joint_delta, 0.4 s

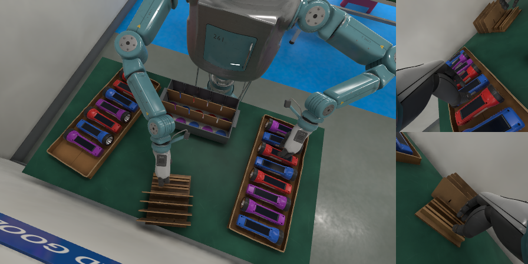R joints 83 16 -95 63 46 -42 54, 674 -62 855, 12 4 -99, 96 25 13, 21, tips 15 29 124, 21 65 126, 4 65 126. L joints 42 81 -51 129 45 -57 57, 437 328 905, 0 -4 -100, -100 2 0, 9, tips 15 -30 124, 15 -64 125, 6 -44 74. Torso joints 293. Base. Camera 775 65 1642, -37 -8 -93, -33 94 5

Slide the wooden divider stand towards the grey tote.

R481482497459488530493501t500500500i500501500 L457598481407572670395501t500500500i500499500m500500500 B500500500
